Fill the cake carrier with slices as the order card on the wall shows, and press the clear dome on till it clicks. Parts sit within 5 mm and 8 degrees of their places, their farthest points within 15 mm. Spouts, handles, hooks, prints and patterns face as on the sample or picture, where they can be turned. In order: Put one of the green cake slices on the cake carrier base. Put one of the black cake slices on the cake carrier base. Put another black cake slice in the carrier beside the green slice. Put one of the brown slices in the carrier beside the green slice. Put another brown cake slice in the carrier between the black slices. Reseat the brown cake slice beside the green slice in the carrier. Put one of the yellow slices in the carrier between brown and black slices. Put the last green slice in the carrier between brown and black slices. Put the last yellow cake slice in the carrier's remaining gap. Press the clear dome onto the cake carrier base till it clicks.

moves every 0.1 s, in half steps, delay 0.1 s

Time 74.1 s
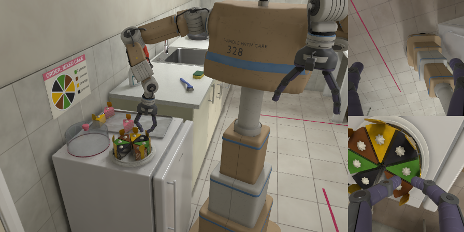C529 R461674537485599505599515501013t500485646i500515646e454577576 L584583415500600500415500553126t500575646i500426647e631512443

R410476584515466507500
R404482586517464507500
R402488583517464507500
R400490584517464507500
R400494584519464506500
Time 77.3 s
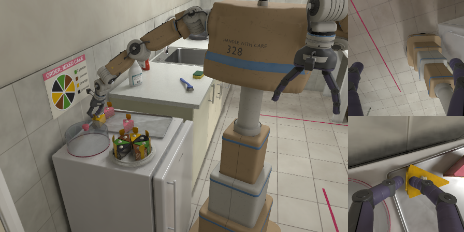C529 R387689597462589527557500582005t500489646i500511646e461594575 L584583415500600500415500553126t500575646i500426647e631512443

Rt500504500i500496500
Rt500504500i500496500
Rt500501500i500497499
Rt500504498i500492496
Rt500507496i500488494
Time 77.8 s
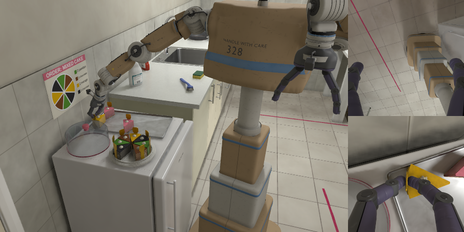C529 R387689597462588527557500582000t500492646i500508647e461594575 L584583415500600500415500553126t500575646i500426647e631512443

hold
Rt500508496i500488494
R507492503i500488495
hold
hold
hold
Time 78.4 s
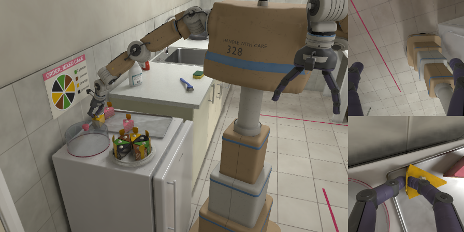C529 R388689597462588527557500582000t500493645i500507646e460593576 L584583415500600500415500553126t500575646i500426647e631512443

R506472501
R506446498
R514412488502498499500
R527394472503496498500
R542394449505492497500
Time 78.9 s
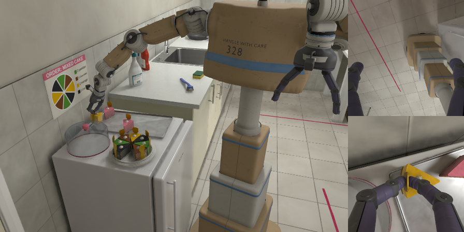C529 R388680596461588527557500582000t500493645i500507646e456580585 L584583415500600500415500553126t500575646i500426647e631512443

R556406427507488495500
R564430409508484494500
R568450402508484494500
R572470397510484493500
R576482391510482493500
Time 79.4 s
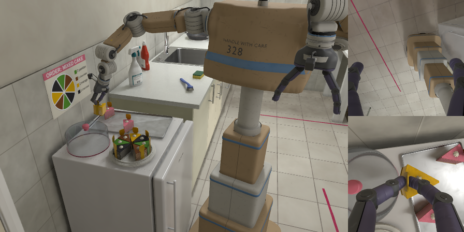C529 R403659575461588527546493589000t500493645i500507646e455566591 L584583415500600500415500553126t500575646i500426647e631512443

R577492390510482493500e484512414
R577498393511484495500e486506395
R580498391511484495500e491494375
R577498393511484495500e500480364
R577496393512482496500e514472352
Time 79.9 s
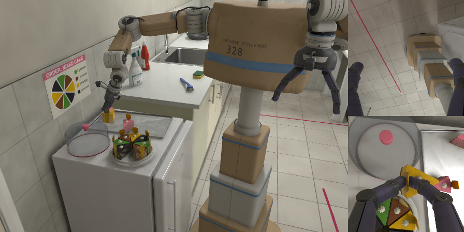C529 R420658550460587529533484593000t500493645i500507646e452567573 L584583415500600500415500553126t500575646i500426647e631512443

R575496394512482496500e530476350
R575494394508482497500e542480361
R575500397504484499500e550494380
R570524408502484499500e555520396
R560550422502486499500
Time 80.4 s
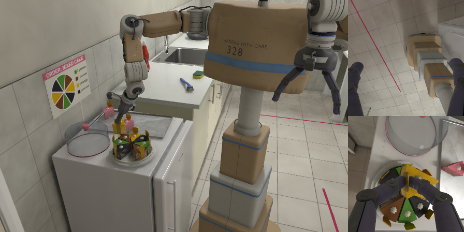C529 R438658523457586529517476596000t500493645i500507646e459561539 L584583415500600500415500553126t500575646i500426647e631512443

R537560452
R520552476497496499500
R507530495
R503510501
hold
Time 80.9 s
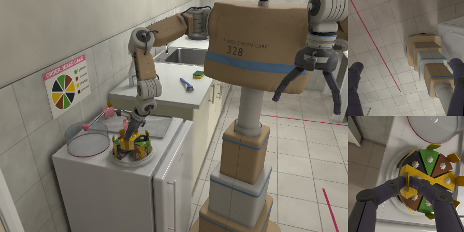C529 R446670511456586526511476596000t500493645i500507646e469571526 L584583415500600500415500553126t500575646i500426647e631512443

hold
hold
hold
R499498503
R498498504
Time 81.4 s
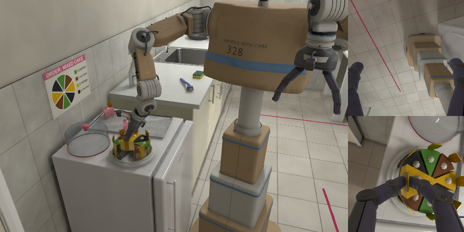C529 R447671511456586526511476597000t500493645i500507646e469571526 L584583415500600500415500553126t500575646i500426647e631512443

hold
hold
hold
R503512501503502501500
R503530501506506501500
